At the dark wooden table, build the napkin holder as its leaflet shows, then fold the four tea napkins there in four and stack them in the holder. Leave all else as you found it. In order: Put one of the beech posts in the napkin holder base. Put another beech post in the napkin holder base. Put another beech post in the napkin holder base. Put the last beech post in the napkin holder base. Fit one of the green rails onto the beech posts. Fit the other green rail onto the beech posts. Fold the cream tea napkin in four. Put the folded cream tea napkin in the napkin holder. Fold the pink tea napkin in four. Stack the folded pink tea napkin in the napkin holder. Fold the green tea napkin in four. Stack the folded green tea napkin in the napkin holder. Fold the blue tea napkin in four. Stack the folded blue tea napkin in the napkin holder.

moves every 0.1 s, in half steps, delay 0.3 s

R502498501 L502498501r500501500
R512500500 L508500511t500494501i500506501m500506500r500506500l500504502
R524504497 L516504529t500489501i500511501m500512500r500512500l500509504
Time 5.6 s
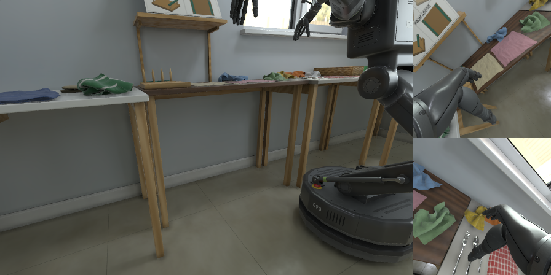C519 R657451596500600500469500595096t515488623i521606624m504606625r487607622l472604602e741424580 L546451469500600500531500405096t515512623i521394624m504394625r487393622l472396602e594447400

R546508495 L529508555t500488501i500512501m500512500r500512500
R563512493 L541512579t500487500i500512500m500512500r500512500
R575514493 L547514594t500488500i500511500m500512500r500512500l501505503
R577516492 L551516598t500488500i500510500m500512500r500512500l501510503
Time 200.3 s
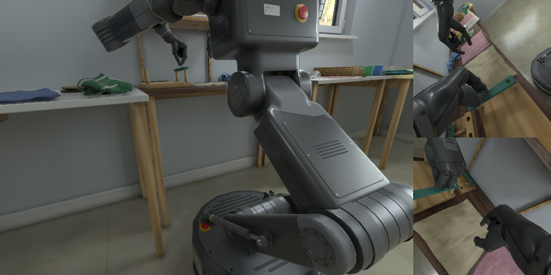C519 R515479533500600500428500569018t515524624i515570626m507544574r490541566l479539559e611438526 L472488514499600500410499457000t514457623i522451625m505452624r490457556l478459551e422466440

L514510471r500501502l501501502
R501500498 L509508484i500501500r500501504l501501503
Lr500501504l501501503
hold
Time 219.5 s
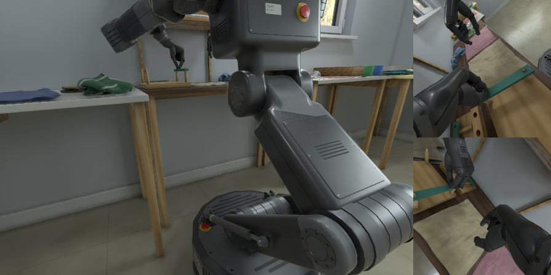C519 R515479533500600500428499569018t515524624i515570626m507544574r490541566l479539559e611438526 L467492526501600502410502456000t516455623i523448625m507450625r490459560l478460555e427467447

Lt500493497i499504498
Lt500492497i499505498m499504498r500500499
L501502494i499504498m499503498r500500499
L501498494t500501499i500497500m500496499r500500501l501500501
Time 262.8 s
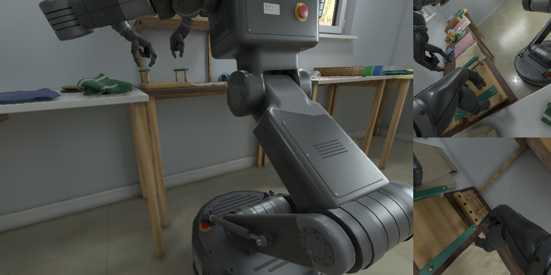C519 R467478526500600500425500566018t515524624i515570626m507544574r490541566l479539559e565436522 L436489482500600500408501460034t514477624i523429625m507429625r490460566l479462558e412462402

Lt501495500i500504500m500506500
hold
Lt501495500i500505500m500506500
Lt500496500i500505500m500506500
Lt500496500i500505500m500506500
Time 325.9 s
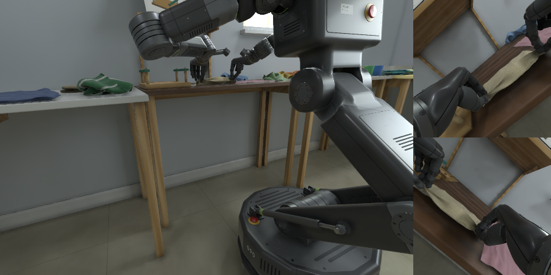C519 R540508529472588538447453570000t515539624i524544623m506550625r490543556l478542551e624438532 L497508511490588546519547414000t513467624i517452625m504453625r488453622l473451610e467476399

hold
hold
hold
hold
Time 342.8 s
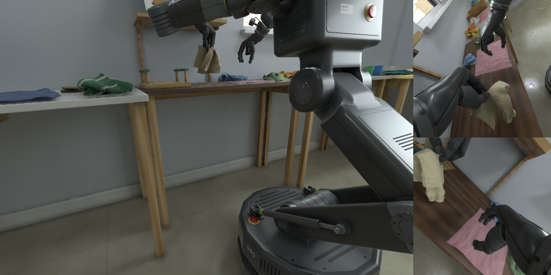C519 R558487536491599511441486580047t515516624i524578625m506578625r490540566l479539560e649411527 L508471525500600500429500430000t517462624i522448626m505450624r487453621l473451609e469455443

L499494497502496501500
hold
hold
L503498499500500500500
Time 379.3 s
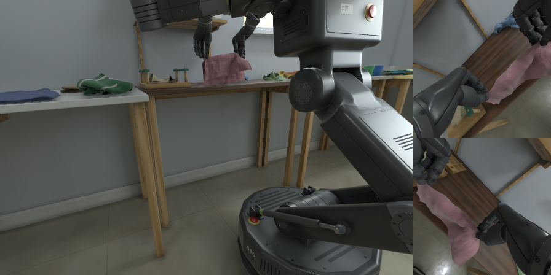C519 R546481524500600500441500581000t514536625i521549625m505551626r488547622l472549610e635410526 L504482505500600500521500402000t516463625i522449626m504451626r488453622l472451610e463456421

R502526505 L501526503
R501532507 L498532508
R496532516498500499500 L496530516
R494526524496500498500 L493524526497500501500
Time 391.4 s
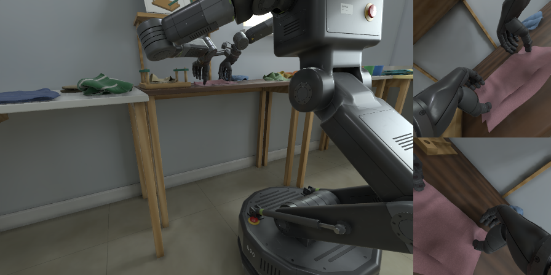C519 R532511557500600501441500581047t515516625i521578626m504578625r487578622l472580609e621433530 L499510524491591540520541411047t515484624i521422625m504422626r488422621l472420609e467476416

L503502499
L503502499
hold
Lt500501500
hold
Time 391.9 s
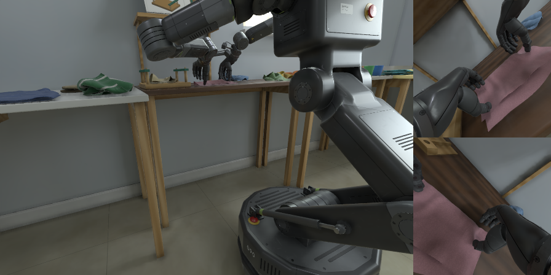C519 R532511557500600501441500581047t515516625i521578626m504578625r487578622l472580609e621433530 L500510524491591540520541411047t515484624i521422625m504422626r488422621l472420609e467476416

hold
L504500497
L506500494
L507500490t500502500
L511500488
L511498488
L512498486t500504501
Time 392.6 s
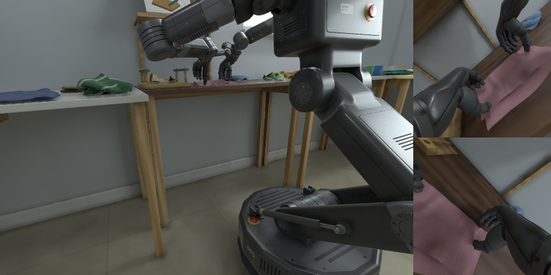C519 R532511557500600501441500581047t515516625i521578626m504578625r487578622l472580609e621434530 L500510524491591540520541411046t515483624i521422625m504422626r488422621l472420609e467476415

L511498488
L511500488
L510500490
L507500490t501504500
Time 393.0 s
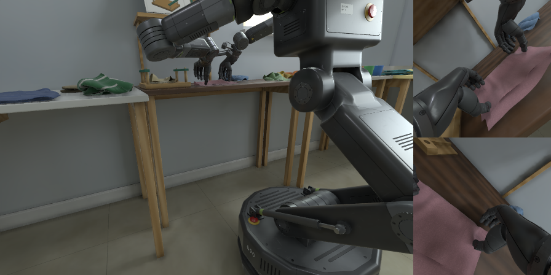C519 R532511557500600501441500581047t515516625i521578626m504578625r487578622l472580609e621433530 L501510522491591540520541411046t515483624i521422625m504422626r488422621l472420609e467476414

Lt501505500
hold
hold
R503488499 L503490499
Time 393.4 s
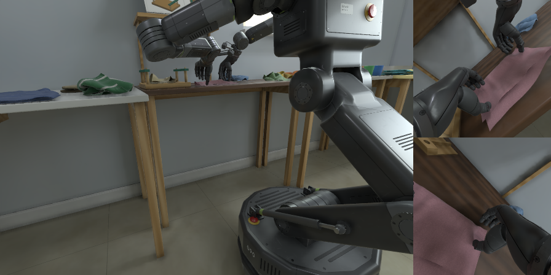C519 R532511557500600501441500581047t515516625i521578626m504578625r487578622l472580609e621433530 L503510520491591540520541411046t515483625i521422625m504422626r488422621l472420609e467477413

R503476499 L504480497t500505500
R503460499 L501462498
R503454499 L501454498t500499500e492476507
R501466498 L501462498t500497500
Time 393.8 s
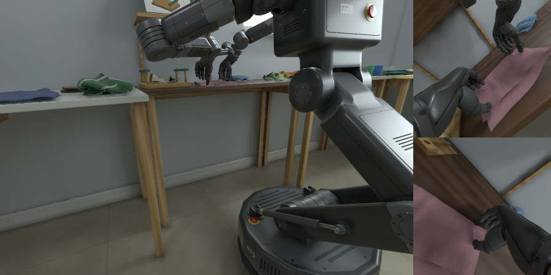C519 R532510557500600501441500581047t515516625i521578626m504578625r487578622l472580609e621433530 L503509520491591540520540411049t515486625i521422625m504422626r488422621l472420609e467476413

R501484498
Lt500498500
L502498501
hold
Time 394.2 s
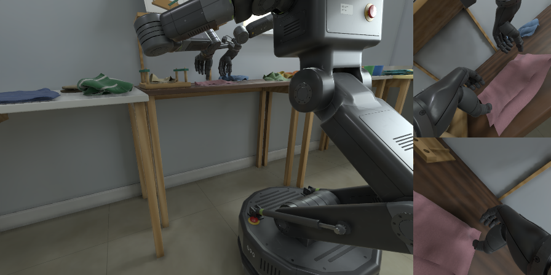C519 R532503557500600501441499581047t515516625i521578626m504578625r487578622l472580609e623430530 L503503519491591540520541411049t515486625i521422625m504422626r488422621l472420609e466473414

hold
R510490499 L504492502496508500500
R518482501 L505488503491514500500
R530470503499502502500 L504480505488524500500
R539464503499504502500 L508476507484530500500
R544460503500504500500 L507474508481534501500
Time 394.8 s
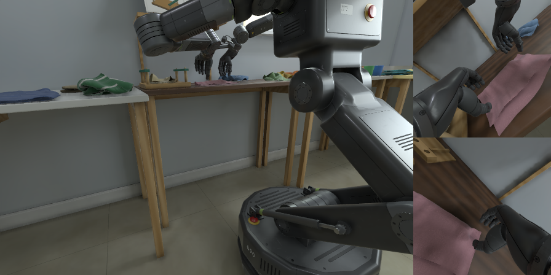C519 R532503557500600501441500581047t515516625i521578626m504578625r487578622l472580609e623429530 L503503520492592539519540410048t515485625i521422625m504422626r488422621l472420609e465473414

R545462504500504500500 L511474508481536501500
R549468506500504500500 L515478510482536499500
R551474507498506499500 L516480513484536500500
R554480509498508499500 L517484514486536501500
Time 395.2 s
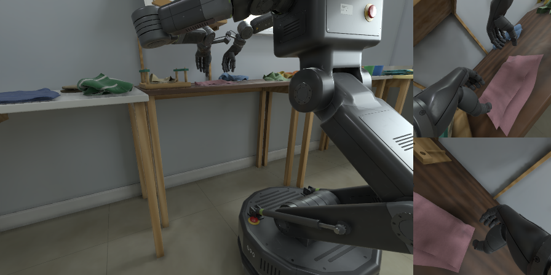C519 R539497557499600500442499582047t515516625i521578626m504578625r487578622l472580609e630425531 L504499521498595531502531405048t515485625i521422625m504422626r488422621l472420609e464467416

R554484509500508500500 L518488512488538505500
R557488508500508500500 L518492512490538506500
R557488508500506500500 L518494512493540505500
R557490508500508500500 L519494515493540505500
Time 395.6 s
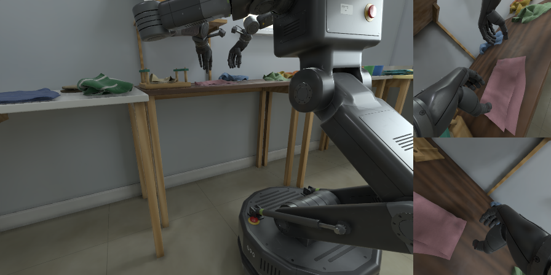C519 R548492559500600500445500584047t515516625i521578626m504578625r487578622l472580609e638422531 L507496523503598520479520404048t515485625i521422625m504422626r488422621l472420609e464462421

R556488510500508500500 L522496514493538505500e512494545
R556488510500508500500 L525496516492538507500e513492551
R558488511500506500500 L524498515492538507500
R557490508500506500500 L523498517492540507500
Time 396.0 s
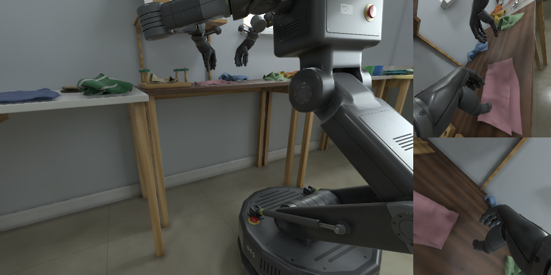C519 R558490561499600500449500586047t515516625i521578626m504578625r487578622l472580609e648421531 L510495525505599513455514412048t515485625i521422625m504422626r488422621l472420609e465461428

R556488510500506500500 L523496517493540505500
R556488510500508500500e544496490 L525496516493540505500
R554490509500508500500e538494489 L524498515493536505500
R546490507500506500500 L520498513494530506500
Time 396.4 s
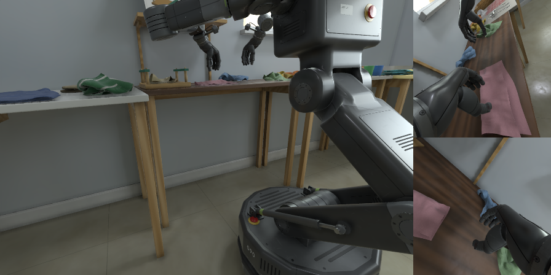C519 R568488563499600500453499588047t515516625i521578626m504578625r487578622l472580609e657420530 L514495528503600506434507425048t515485625i521422625m504422626r488422621l472420609e468460437

R533494502 L514498508495522504500
R520496502498502499500 L507498504496514503500
hold
hold
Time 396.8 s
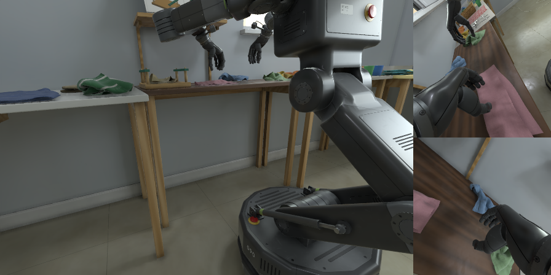C519 R578487565499600500458499591047t515516625i521578626m504578625r487578622l472580609e665419528 L518495531501600501418501443048t515485625i521422625m504422626r488422621l472420609e472460447

hold
hold
hold
R498498499
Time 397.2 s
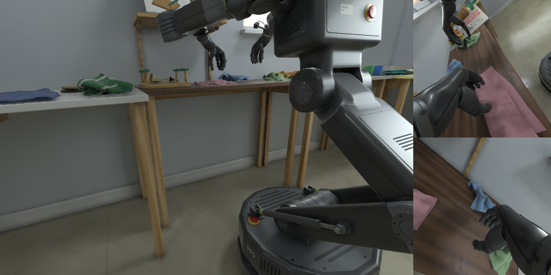C519 R581487565499600499459500591047t515516625i521578626m504578625r487578622l472580609e667419527 L519495532500600499414499449048t515485625i521422625m504422626r488422621l472420609e474460450

L499498497
hold
hold
L501498498
hold
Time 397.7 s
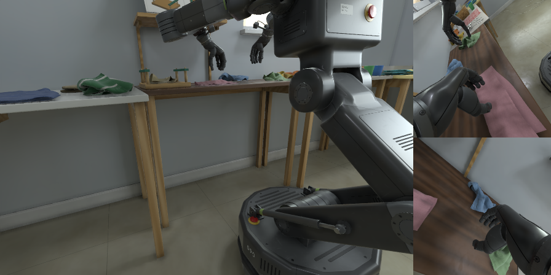C519 R580487565499600500458500591047t515516625i521578626m504578625r487578622l472580609e667419527 L519495532500600499414499448048t515485625i521422625m504422626r488422621l472420609e474460450

L500500500
L502508501502498501500
L502516501502496501500
L504530500500492500500
L504540502500490500500
L505546503500490500500
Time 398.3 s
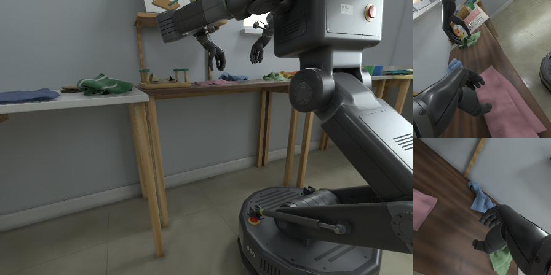C519 R580487565499600500458500591047t515516625i521578626m504578625r487578622l472580609e667419527 L519496532499600500415499448048t515485625i521422625m504422626r488422621l472420609e474460450

L503544504502490501500
L504536502500492500500
L502526501500494500500
L503514499
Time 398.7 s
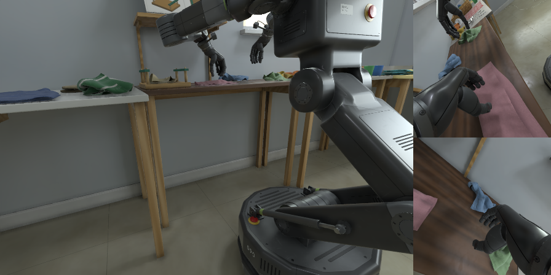C519 R580487565499600499458500591047t515516625i521578626m504578625r487578622l472580609e667419527 L519504533499600500418499443048t515485625i521422625m504422626r488422621l472420609e474463449

hold
hold
hold
hold
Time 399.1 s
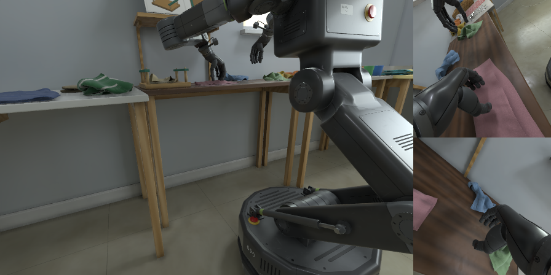C519 R580487565499600499458500591047t515516625i521578626m504578625r487578622l472580609e667419527 L520509533499600499420499440048t515485625i521422625m504422626r488422621l472420609e474466448

R499498497
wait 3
L501500498
L501508498
L501518498
L501524498
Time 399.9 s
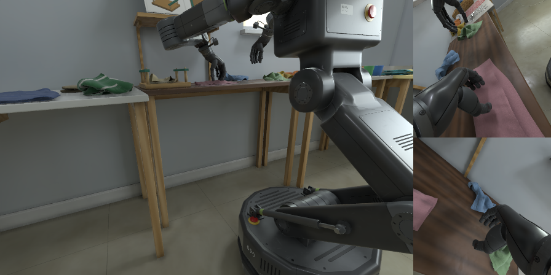C519 R580487565499600500459500591047t515516625i521578626m504578625r487578622l472580609e667419527 L520509533499600500420499440048t515485625i521422625m504422626r488422621l472420609e474466448

L501526498
L499518497
L499512497
L499512497500500500500
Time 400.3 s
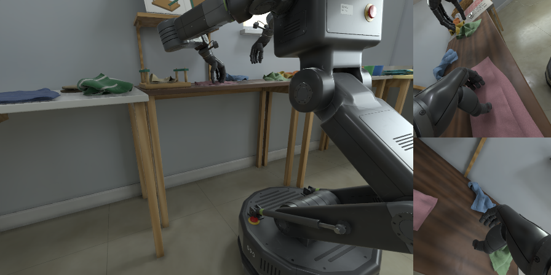C519 R580487565499600499458500591047t515516625i521578626m504578625r487578622l472580609e667419527 L520513534499600500420499440048t515485625i521422625m504422626r488422621l472420609e475468448

L499510497t500499500
R500498500
L499508497i499499500m500499500
hold
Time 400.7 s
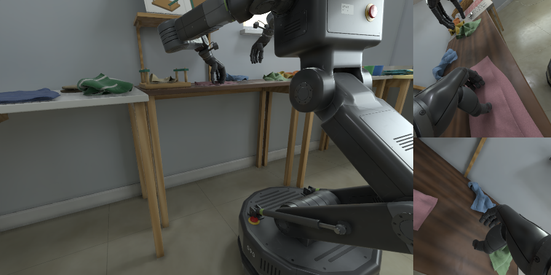C519 R580487565499600500458500591047t515516625i521578626m504578625r487578622l472580609e667419527 L520513534500600501420500440048t515485624i521423625m504423625r488422621l472420609e475468448

Lt499498500
L499506497
Lm500499501
Li500500501
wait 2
Lt500497500i500502500m500501500r500501500l500501500
Lt500495500i500506500m500505500r500505500l500504500
L499508497m500505500
Lt500495500i500506500m500505500r500505500l500504500
Lt500495500i500507500m500505500r500505500l500504500
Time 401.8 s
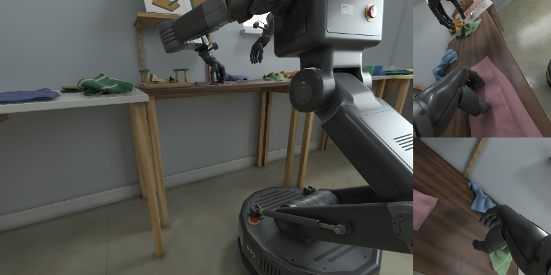C519 R580486565499600500458500591047t515516625i521578626m504578625r487578622l472580609e667419527 L520513534500600501420500440046t515484624i521423626m504423625r488422621l472420609e475469448

Li500507500m500505500r500505500l500504500
Lt500495500i500508500m500505500r500505500l500505500
Lt500494500i500508500m500506500r500504500l500505500
Lt500494500i500508499m500506500r500504500l501505500
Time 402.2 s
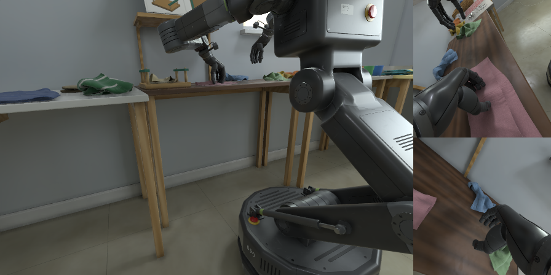C519 R580486565499600500459500591047t515516625i521578626m504578625r487578622l472580609e667419527 L520513534500600501420500440037t515480625i521428626m504429626r488428621l472426609e475469448

L498508495t500494500i500509499m500506500r500504500l501506500
Lt500494499i500508499m500506499r500504500l500506500
Lt500493500i500506500m500506500r500505500l500506500
Li500506500m500505500r500505500l500506500
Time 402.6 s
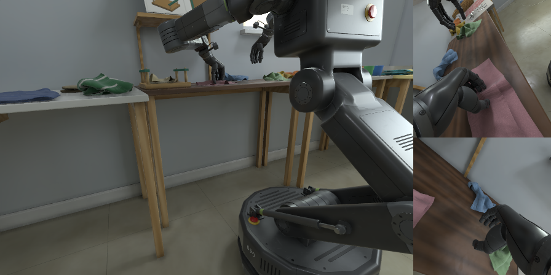C519 R580486565499600500459500591047t515516625i521578626m504578625r487578622l472580609e667419527 L520513534500600501420501440024t515475625i521436626m504436626r488434621l472432609e475469448

Lt501494500i500506500m500505500r500505500l500506500
Lt501492499i500507499m500506499r500505500l500506500
Lt501492499i500507498m500506499r500505500l500506500
Lt500497499i500506498m500505500r500505500l500506500
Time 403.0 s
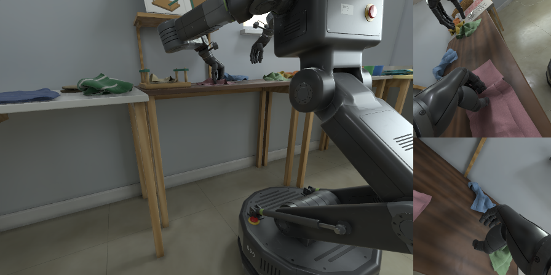C519 R580486565499600500458500591047t515516625i521578626m504578625r487578622l472580609e667419527 L520513534500600500420500440012t514470625i521444626m504443626r488440621l472440610e475468448

Lm500505500r500505500l500506500
Lt500496499i500503500m500503500r500505500
Lt501488497i499503499m500501499r500505500
Lt502479494i499506497m500503497
